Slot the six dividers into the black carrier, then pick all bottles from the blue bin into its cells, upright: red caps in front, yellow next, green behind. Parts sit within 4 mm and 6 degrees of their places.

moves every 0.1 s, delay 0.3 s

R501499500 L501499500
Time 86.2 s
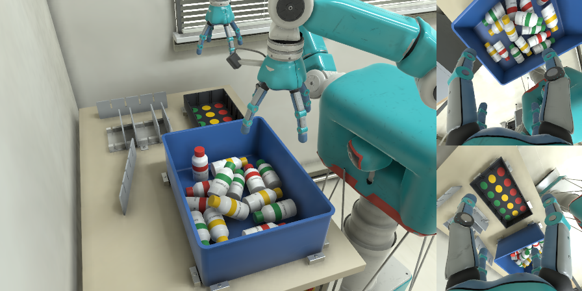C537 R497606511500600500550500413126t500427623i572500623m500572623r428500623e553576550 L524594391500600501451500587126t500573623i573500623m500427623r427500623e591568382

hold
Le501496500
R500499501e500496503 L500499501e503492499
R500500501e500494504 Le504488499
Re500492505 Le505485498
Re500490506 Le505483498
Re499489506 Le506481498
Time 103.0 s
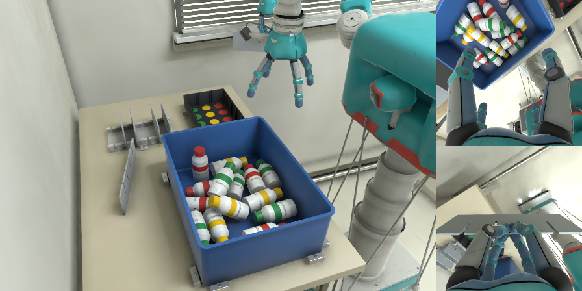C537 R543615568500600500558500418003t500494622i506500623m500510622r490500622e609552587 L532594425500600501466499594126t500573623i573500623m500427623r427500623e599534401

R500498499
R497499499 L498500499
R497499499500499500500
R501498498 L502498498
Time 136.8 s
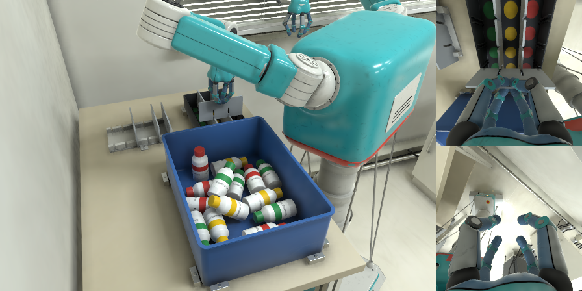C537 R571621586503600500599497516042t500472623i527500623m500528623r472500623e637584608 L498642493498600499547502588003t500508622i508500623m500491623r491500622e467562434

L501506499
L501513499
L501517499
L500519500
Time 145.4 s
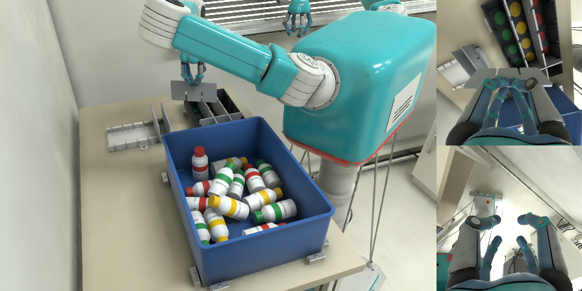C537 R571621586503600500599497516042t500472623i527500623m500528623r472500623e637584608 L480630502499600500574501568003t500508622i508500623m500492622r492500623e468561431

L514513502500490500500
L505509500i476501482r525501482
L501504500i476501482r525501482
L500501500501500500500i476501482r525501482
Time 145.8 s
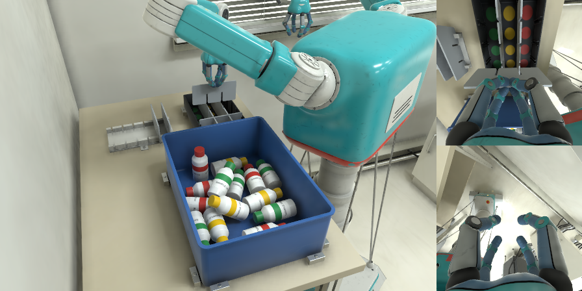C537 R571621586503600500599497516042t500472623i527500623m500528623r472500623e637584608 L494634505500600500547500588003t500508622i508500623m500492622r492500623e470557440

Li476501483r525501482
Li476501483r525501482
Li476501483r525501482
Li476501483r525501482
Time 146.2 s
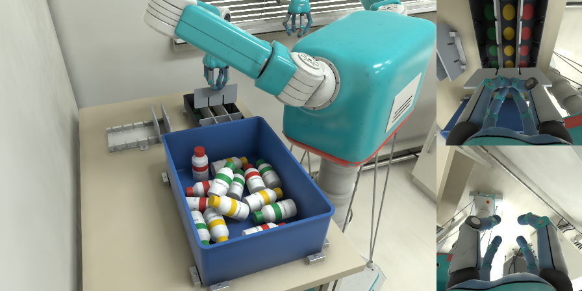C537 R571621586503600500599497516042t500472623i527500623m500528623r472500623e637584608 L495636505500600500546500589003t500508622i508500623m500492622r492500623e470558442

Li476501483r525501482
L501501500500500499500i476502483r525502482
L500504500500501498500i476502483r525502482
L500507500499501498500i476502483r525502482
L500507500i476502483r525502482
L501506500i476502483r525502482
L501506500i476502483r525502482
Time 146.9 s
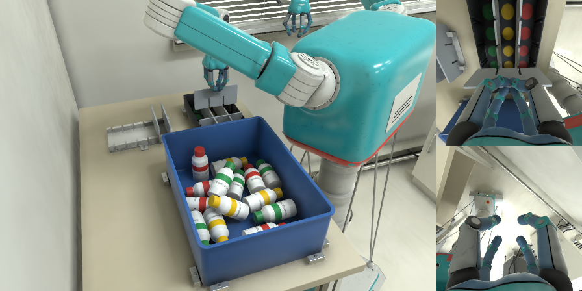C537 R571621586503600500599497516042t500472623i527500623m500528623r472500623e637584608 L494638505502600500547499588003t500508622i508500623m500492622r492500623e470559442

L501504499i476502483r525502482
L501501499i476502483r525502482
Li476502483r525502482
L501499500i476502483r525502482
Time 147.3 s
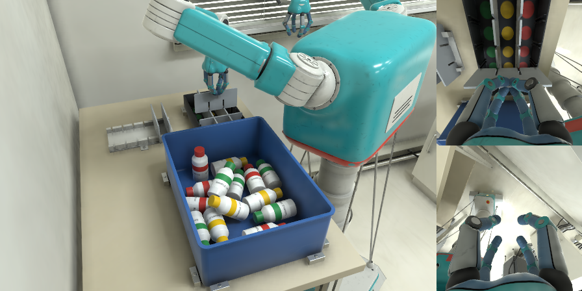C537 R571621586503600500599497516042t500472623i527500623m500528623r472500623e637584608 L494641506502600499547500588003t500508622i508500623m500492622r492500623e469561443

Li476502483r525502482
Li476502483r525502482
L500500499i476502483r525502482
L500506499i476502483r525502482
L501513499i476502483r525502482
L501517499i476502483r525502482e499506506
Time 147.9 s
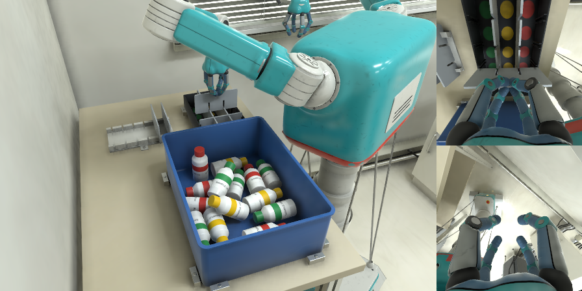C537 R571621586503600500599497516042t500472623i527500623m500528623r472500623e637584608 L495641506502600499547500588003t500508622i508500623m500492622r492500623e469561443

L500518499i476502483m500523483r525502482
L501518499i476502483r525502482
L501518500i476502483r525502482
L500516500i476502483r525502482
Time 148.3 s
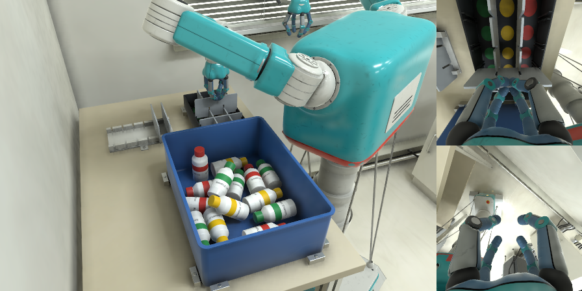C537 R571622586503600500599497516042t500472623i527500623m500528623r472500623e637584608 L494647506502600499547500588003t500508622i508500623m500492622r492500623e469564445

L500513499i476503483r525503482
L501507499i476503483r525503482
Li476503483r525503482
Li476503483r525503482
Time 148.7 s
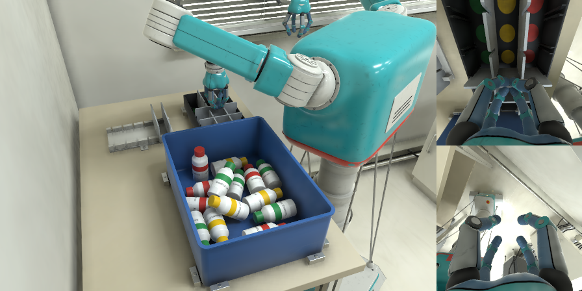C537 R571621586503600500599497516042t500472623i527500623m500528623r472500623e637584608 L494655506502600499547500588003t500508622i508500623m500492622r492500623e468568447

Li476503483r525503482
Lt500487492i481502488m500518488r519502488
Lt500496498i493501497m500507497r507501497
Lt500501500i501500500m500499500r499500500
Lt500502500i502500500m500498500r498500500
Lt500503499i503500499m500497499r497500499
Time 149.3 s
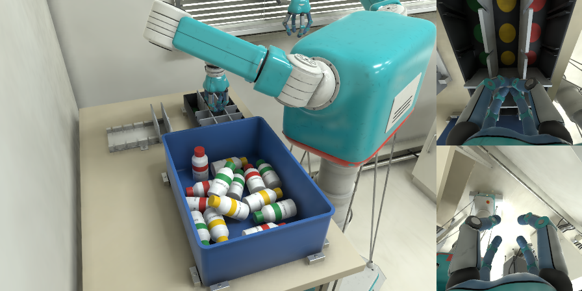C537 R571621586503600500599497516042t500472623i527500623m500528623r472500623e637584608 L495657506502600499547500588004t500509623i509500623m500491623r491500624e467569448

Lt500504499i504500499m500496499r496500499
Lt500513500i514500500m500487500r486500500
Lt500519500i520500499m500481500r480500499
Lt500514501i515500500m500486501r485500500
Lr488500501
L501500499t500507502i507500502m500492502r490500502
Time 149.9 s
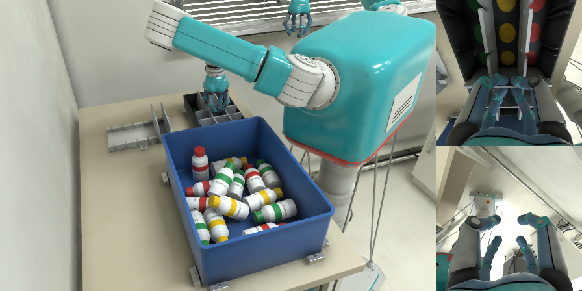C537 R571621586503600500599497516042t500472623i527500623m500528623r472500623e637584608 L495657506502600499547500588015t500515622i514500623m500486622r486500623e467569448

Lt500507502i508500502m500492502r490500502
Lt500508503i509500503m500491502r489500503
L501500499t500509502i509500503m500490502r489500503
L501498499t500510502i510500503m500489502r488500503
L501489500t500510502i511500503r488500503
L500478499500502499500t500511503i511500503m500489503r489500503
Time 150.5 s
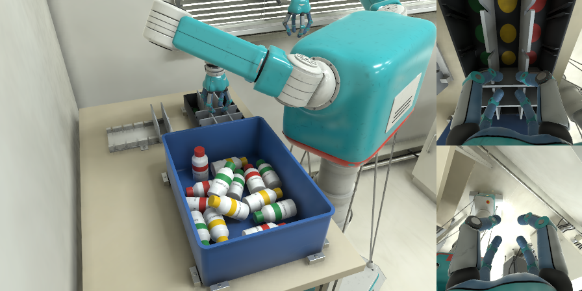C537 R571621586503600500599497516042t500472623i527500623m500528623r472500623e637584608 L494656506502600499547500588033t500524622i523500621m500477622r476500621e467568448

L494469498501507500500m500493502r494500501
L485468496501513500500t500498500i498500499m500502500r504500499
L473478493500522500500t500494499i495500499m500505499r507500499e498495479
L464490491500529500500i494500499m500506499r506500499e496502480
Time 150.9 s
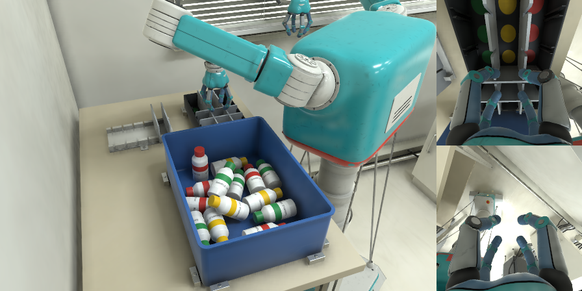C537 R571622586503600500599497516042t500472623i527500623m500528623r472500623e637584608 L494652506503600499548500588050t500532624i532500624m500468624r467500624e468566446

L460497490501533500500t500496499i496500499
L460498490501534500500
L460498490500534501500
L460497490500534501500r501500500
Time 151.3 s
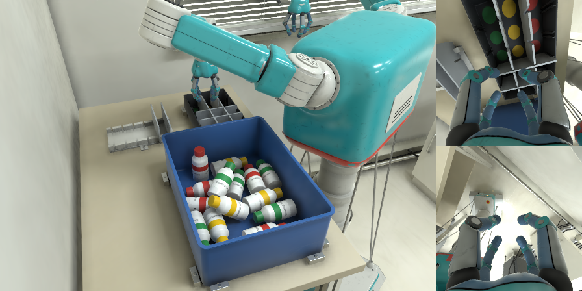C537 R571621586503600500599497516042t500472623i527500623m500528623r472500623e637584608 L483643503502600499572499570046t500529624i530500624m500470624r470500624e467564437

L460497490501534500500
L460497490501534500500
L460497490500534501500e499504494
L462497491500533501500
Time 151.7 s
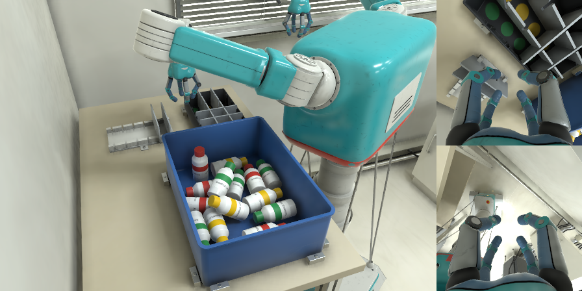C537 R571622586503600500599497516042t500472623i527500623m500528623r472500623e637584608 L466642499501600500596499527042t500528623i528500623m500472623r472500623e465569430

L468497493500528501500
L475498493500522501500
L484498495500515500500
L491498498500508500500
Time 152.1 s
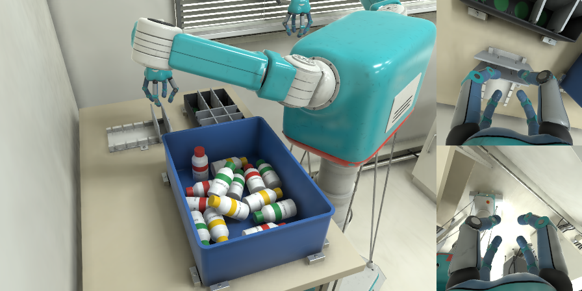C537 R571622586503600500599497516042t500472623i527500623m500528623r472500623e637584608 L448642496501600500597499478042t500528623i528500623m500472623r472500623e464572427

L497499499500504501500
L499499499
hold
hold
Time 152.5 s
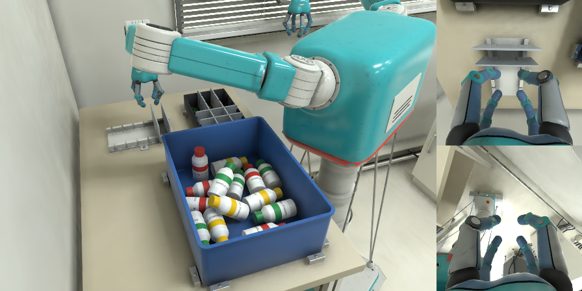C537 R571621586503600500599497516042t500472623i527500623m500528623r472500623e637584608 L440641494501600500589500455042t500528623i528500623m500472623r472500623e463574427

hold
L503505501t500495500i495500500m500506500r505500500
L506512502
L507517503t500495500r505500500
L507518503t500495500i495500500m500506500r506500500
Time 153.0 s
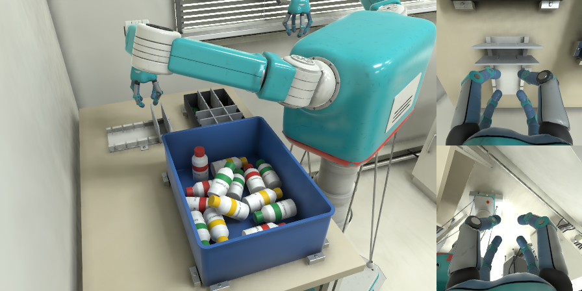C537 R571621586503600500599497516042t500472623i527500623m500528623r472500623e637584608 L440641494500600500589500454042t500528623i528500623m500472623r472500623e463574426

L507518502t500495500i495500500m500506500r505500500
L505517501t500495500i495500500m500506500r506500500
L503515500t500495500i495500500m500506500r506500500
L501513499t500495500i495500500m500506500r506500500
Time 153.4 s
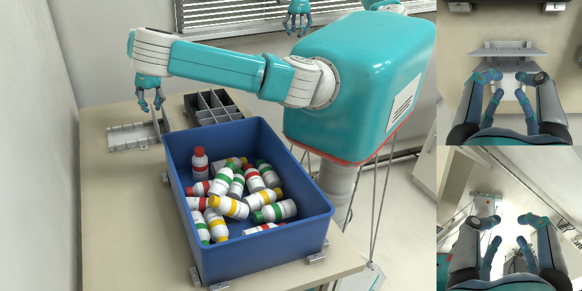C537 R571621586503600500599497516042t500472623i527500623m500528623r472500623e637584608 L442648495500600500589500454030t500522623i523500623m500478623r478500623e463576428

L500507500t500495500i495500500m500506500r506500500
L500501500t500495500i495500500m500506500r506500500
Lt500495500i495500500m500506499r506500499
Lt500495500i495500500m500507499r506500499
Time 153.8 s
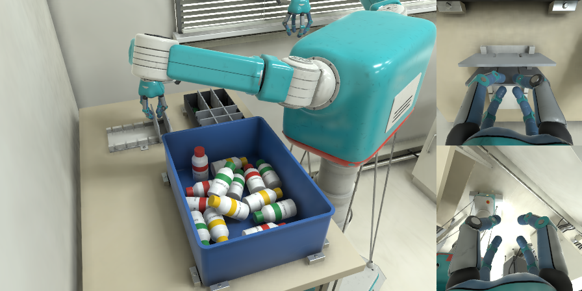C537 R571621586503600500599497516042t500472623i527500623m500528623r472500623e637584608 L443656495500600500589500454017t500516623i517500623m500485624r484500624e462580429

Lt500499500i495500500m500503500r506500500
Li494500499m500501499r501500499
L501499499t500494497i493500496m500508495r507500496
L501498499t500487493i484500490m500518489r516500489
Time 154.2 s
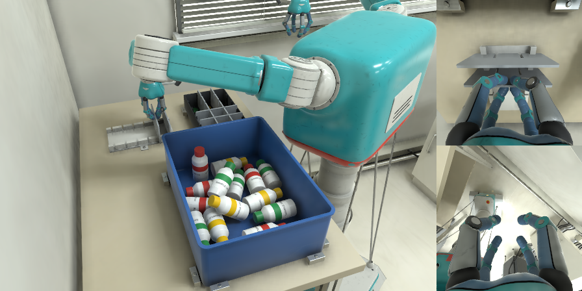C537 R571621586503600500599497516042t500472623i527500623m500528623r472500623e637584608 L443656495500600500589500454007t500511624i512500624m500490624r490500624e462580429

L501490499t500481488i477500483m500526482r525500482
L501480500t500482488i477500483m500526481r525500482
L500473500m500525482
L500469500t500483489e503486499
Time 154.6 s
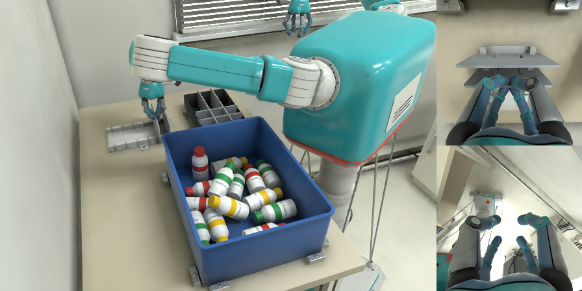C537 R571621586503600500599497516042t500472623i527500623m500528623r472500623e637584608 L443656495500600500589500454005t500510623i510500623m500491623r491500623e462580429

L501461500e505481497
L504454501500497500500
L514459506500487500500
L525472511500477500500
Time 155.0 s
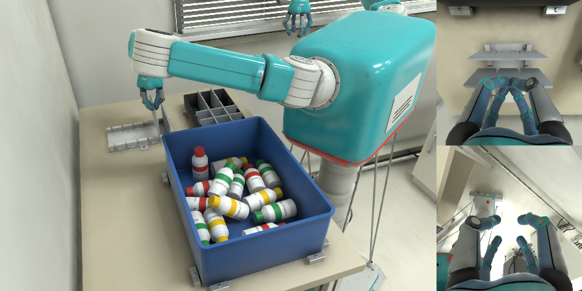C537 R571621586503600500599497516042t500472623i527500623m500528623r472500623e637584608 L443646495500600500589500454002t500508622i509500622m500492623r492500622e463575428

L532486515500471500500
L534494516500468500500
L535498516500467500500e504490514
L535499516500466500500e505489515
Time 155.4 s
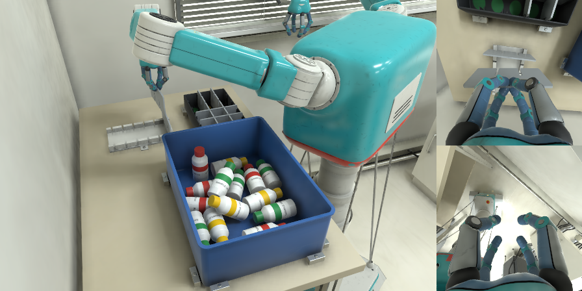C537 R571621586503600500599497516042t500472623i527500623m500528623r472500623e637584608 L449631498500600500596500471002t500508623i509500622m500492623r492500622e465568428

L535499516501466500500e505490516
L535499516501467500500e506490517
L535498515500467500500
L535498515500467500500
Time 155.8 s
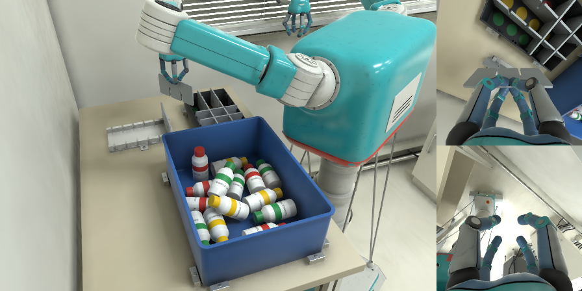C537 R571621586503600500599497516042t500472623i527500623m500528623r472500623e637584608 L464630505500600500598500519002t500508623i509500622m500492623r492500622e467564434

L534498516500467500500
L533500515501468500500
L527506512501474500500
L519512508500482500500
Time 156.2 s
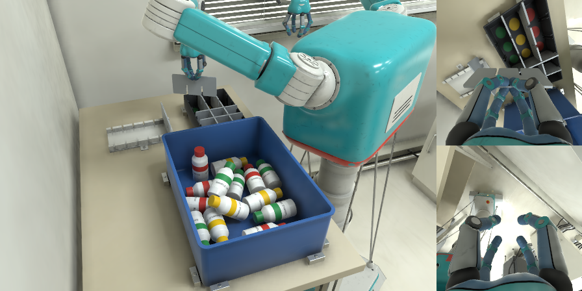C537 R571622586503600500599497516042t500472623i527500623m500528623r472500623e637584608 L478630512500600500578500563002t500508623i509500622m500492623r492500622e470559442

L510513504500490500500
L503509501
L500504499
L501501499e502497501
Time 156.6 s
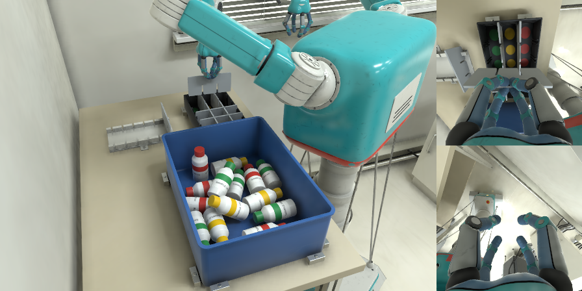C537 R571621586503600500599497516042t500472623i527500623m500528623r472500623e637584608 L490633517500600500549500587002t500508623i509500622m500492623r492500622e473558450

Le502497501
hold
hold
hold
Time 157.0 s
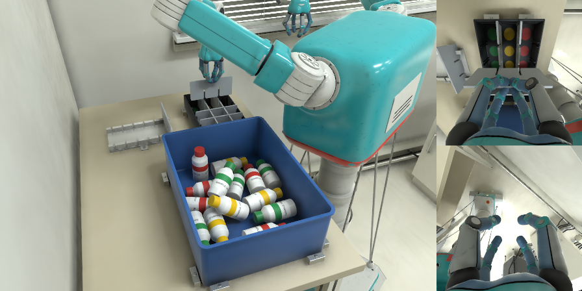C537 R571621586503600500599497516042t500472623i527500623m500528623r472500623e637584608 L491636517500600500546500589002t500508623i509500622m500492623r492500622e473558451

L500503500
L501508500499499500500
L501510500i478500485m499525482
L501508500m499525482
